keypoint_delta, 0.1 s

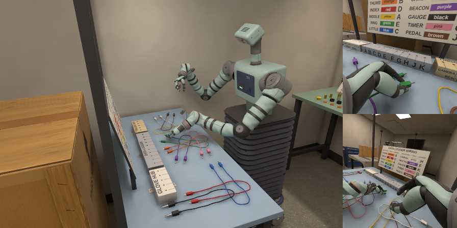R 45 477 1500, 19 77 -61, -83 -21 -52, 14, tips 13 21 104, 13 58 105, 5 37 63. L -51 689 1241, -67 65 36, 47 0 88, 1, tips 13 -29 104, 14 -49 105, 5 -37 58. Base. Camera 1535, -2 40 92, 100 5 0

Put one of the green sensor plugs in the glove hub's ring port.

R500500500504501503496499498t500500500i500500500m500501500 L500474495506506497509506506t501490497i501509496m500500498
